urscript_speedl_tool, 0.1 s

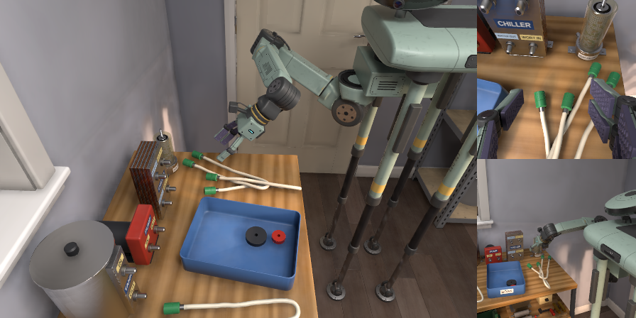R -53 612 759, -69 72 -2, -3 0 100, 77. Base. Camera 774, 0 66 76, 100 1 0

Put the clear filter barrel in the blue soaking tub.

speedl(in_tool([0.097, 0.229, 0.101, 0.18, 0.28, -0.17]), a=5)
rq_move(92)
set_base([0.000, 0.000, 0.00])
